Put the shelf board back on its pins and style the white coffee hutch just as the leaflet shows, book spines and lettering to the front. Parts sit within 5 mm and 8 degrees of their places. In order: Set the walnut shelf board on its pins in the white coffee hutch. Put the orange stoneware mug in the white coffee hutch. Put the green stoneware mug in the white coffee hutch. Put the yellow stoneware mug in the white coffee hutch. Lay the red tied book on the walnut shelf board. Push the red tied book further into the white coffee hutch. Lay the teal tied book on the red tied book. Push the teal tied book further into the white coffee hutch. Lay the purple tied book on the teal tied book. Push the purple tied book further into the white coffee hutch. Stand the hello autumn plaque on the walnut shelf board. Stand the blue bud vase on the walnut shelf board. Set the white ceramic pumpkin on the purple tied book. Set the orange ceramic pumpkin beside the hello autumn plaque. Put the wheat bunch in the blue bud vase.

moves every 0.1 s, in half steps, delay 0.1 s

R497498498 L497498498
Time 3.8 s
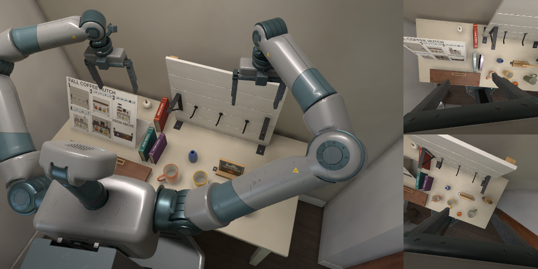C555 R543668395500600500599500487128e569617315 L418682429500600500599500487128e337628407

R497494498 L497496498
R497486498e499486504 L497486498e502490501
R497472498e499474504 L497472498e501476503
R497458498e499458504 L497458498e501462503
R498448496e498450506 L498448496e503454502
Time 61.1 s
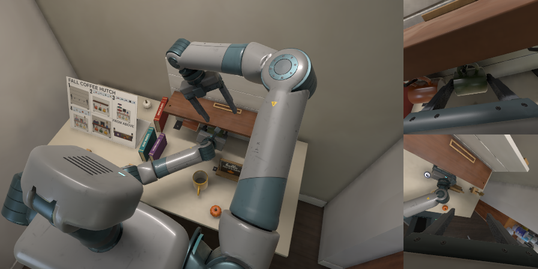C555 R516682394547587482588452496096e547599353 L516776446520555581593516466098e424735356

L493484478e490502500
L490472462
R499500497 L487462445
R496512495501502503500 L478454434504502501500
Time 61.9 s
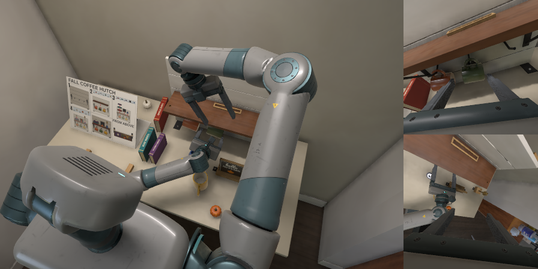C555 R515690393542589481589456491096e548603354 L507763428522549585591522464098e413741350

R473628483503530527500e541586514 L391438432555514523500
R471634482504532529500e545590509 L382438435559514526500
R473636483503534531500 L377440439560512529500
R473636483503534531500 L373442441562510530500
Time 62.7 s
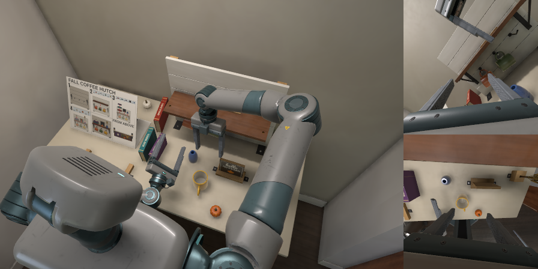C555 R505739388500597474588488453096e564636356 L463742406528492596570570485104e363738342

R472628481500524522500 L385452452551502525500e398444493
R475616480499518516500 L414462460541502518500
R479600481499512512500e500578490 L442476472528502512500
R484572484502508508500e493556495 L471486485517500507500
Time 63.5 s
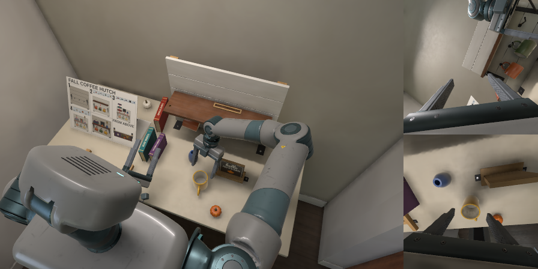C555 R498770383481595476579500439096e567663352 L441734398533466588557581510104e340725340

L499498497
hold
R499500497
R501506496
R497516493
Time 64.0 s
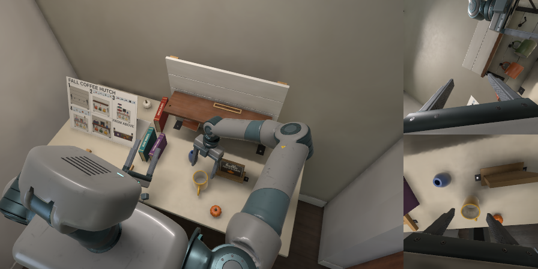C555 R498771383481595476579500439096e567663352 L441734398533465588557581511104e340725340

R495532489500502500500
R493548485
R490556483500502500500
R490558483e480538501
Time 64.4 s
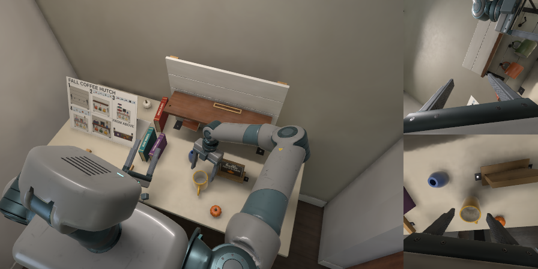C555 R497777382481595476579500438096e566667352 L441734398533465588557581510104e340725340

R491550484
R492542487
R495528489
R497518493
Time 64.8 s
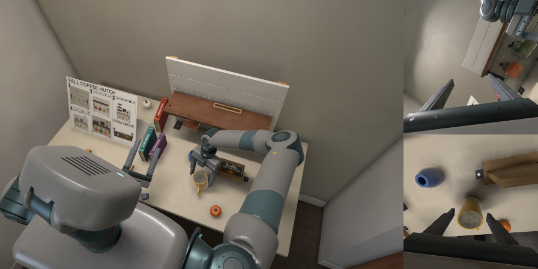C555 R495787379481595475579500438096e563673352 L441734398533465588557581510104e340725340

hold
hold
hold
R499498497500500500460
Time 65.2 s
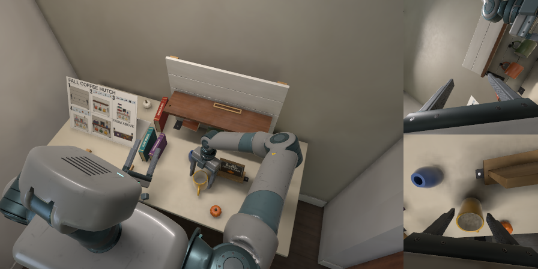C555 R495788379481595476579500438096e562675352 L441734398533465588557581510104e340725340

R501498498500500500460
R501498498500500500460
R501498498500500500490
R501496498500500500490 L502498497
R501490498500500500490 L507502493503498507500
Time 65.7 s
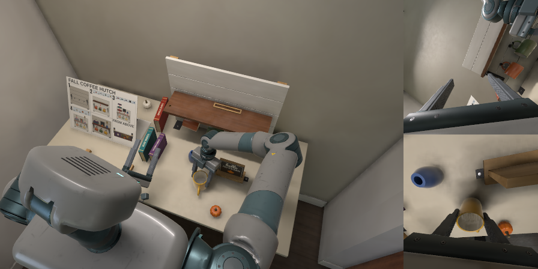C555 R495788379481595475579500438071e562675352 L441734398533465588557581510104e340725340

R501478498 L515506489504494515500
R500458500503498499500 L528514480511486530500
R498440503506496502500 L541520472516482543500
R492420519515486503500e517442507 L552526468521478554500
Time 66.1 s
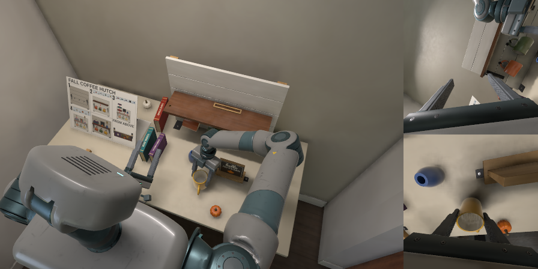C555 R495785379481595476579500438071e563673352 L443735396533466588549586515104e343728339

R487408537524476507500e516430509 L555526470522476559500
R481400560533464508500 L558522477523474562500
R477396576538458509500 L557516484521474561500
R470394589540452508500 L558510494520476562500e551526496
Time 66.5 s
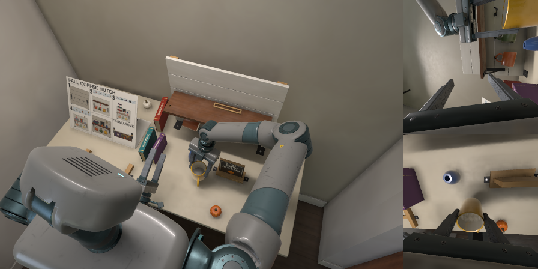C555 R493770385481597487586510450071e566661353 L453740391532465588513593533104e352735335

R465394593540450508500 L557504505520480560500
R459396588539448507500e488446511 L552494524516484550500
R449400577539446507500e485450511 L544490535511488537500
R439408553536446508500 L531486533507492522500
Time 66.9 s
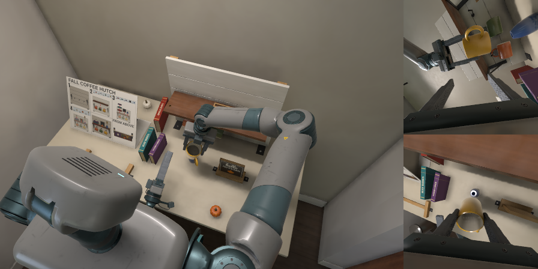C555 R487751402477597505596523484071e566650355 L463741392533465588474586544104e361739334

R436420526530450506500 L517488524
R444440503523462506500 L508490513
R460462492514474505500
R478482490508486503500
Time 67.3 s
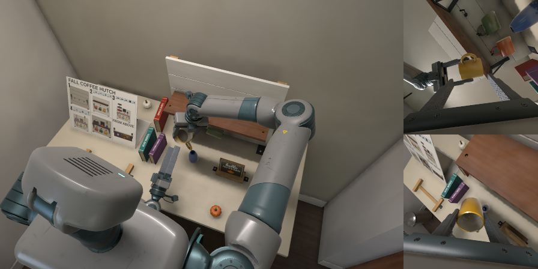C555 R476736410470594516594526519071e563643357 L468740398533465588464582545104e364741337

R492492494
hold
hold
hold
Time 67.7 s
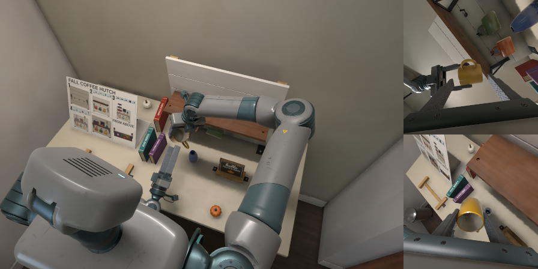C555 R473734409468593517593527526071e563643357 L468740398533465588464582545104e364741337

hold
hold
L501500498
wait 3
L504494505501500503500
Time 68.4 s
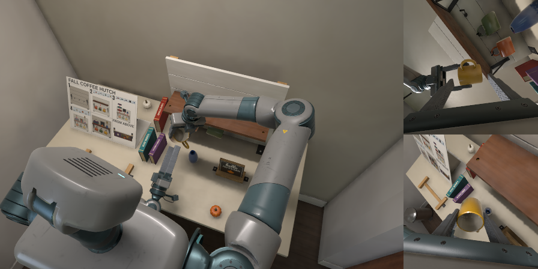C555 R473734409468593517593527526071e563643357 L468740398533465588464582545104e364741337

L509490516
L515482535
L520478548e520490531
L521476554e522488535
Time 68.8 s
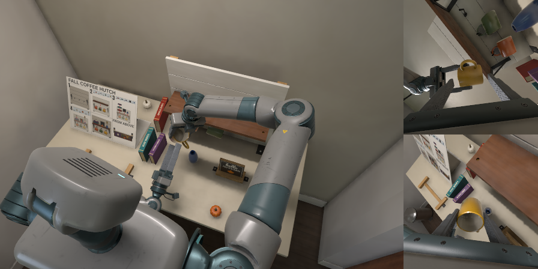C555 R473734409468593517593527526071e563643357 L469738401533466588463581546104e365740339

L520478548e522490532
L515484535
L510488524
hold
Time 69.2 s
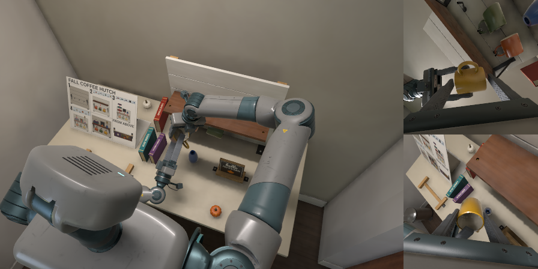C555 R473735409468593517593527526071e563642357 L473735410533466588463581546104e368739344

hold
hold
L499498497500500500460
L499498497500500500460
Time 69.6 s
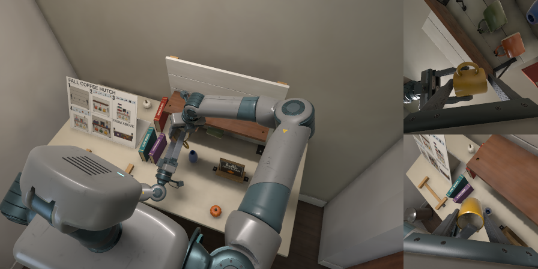C555 R473734409468593517593527526071e563642357 L473734412533466588463581546104e369738345

L499498497500500500460
L501498498500500500490
L501498498500500500490
L501498498500500500490
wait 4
R501496496500500500525
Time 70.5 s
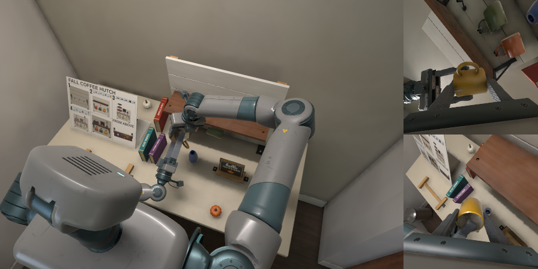C555 R473735409468593517593527526071e563642357 L474734412533466588463581545080e369738345

hold
L499496497
hold
R501496498
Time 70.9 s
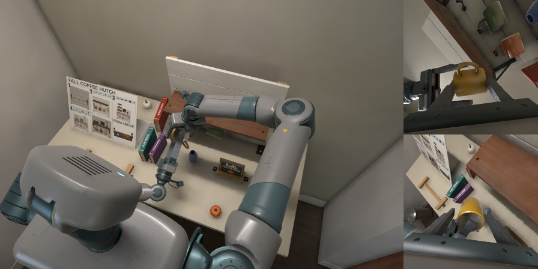C555 R473734409468593517593527526096e563642357 L473734412533466588463581545080e369738345

R502492497
R507478493
R515458489
R527436485 L502496494501498496500
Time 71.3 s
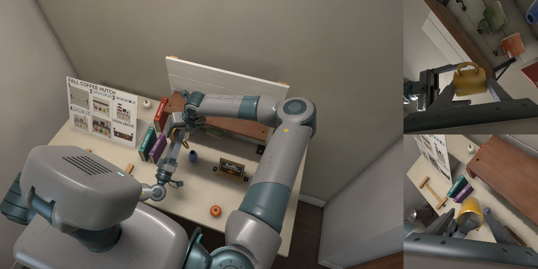C555 R474732408468593517593527526096e563641356 L473734412533466588463581545080e368738345

R539422478e537448475 L502496489504498488500
R558418472501498498460 L504494483508500474500
R578422464501498496460 L505490472512502457500
R599430459499498494460 L507486461514504444500
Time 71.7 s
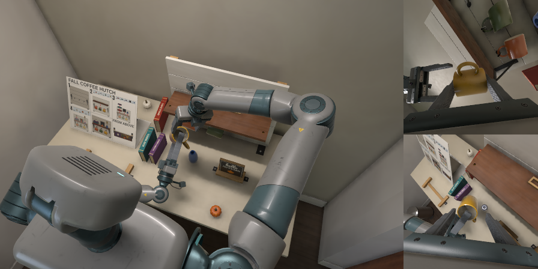C555 R482718405469594517593526526075e570632351 L473734410529460587472583547080e371740344

R613438456498498496480e584464427 L510480451517506436500
R621446455e590474416 L513470443518510432500
R622452453e591480407 L515462435519514430500
R618456455499500502500e585490405 L519454430516520431500
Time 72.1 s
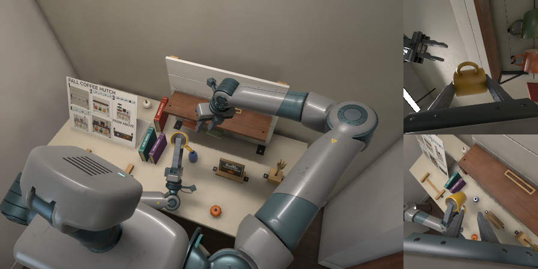C555 R502707397471594517593524527040e586625338 L475730401513443581509582556080e383744340

R611458460501502503500 L523450428513524431500
R590466465499502504500 L528446427509528434500
R563474473 L537444428504532435500e568506489
R536484483 L544446436495534436500
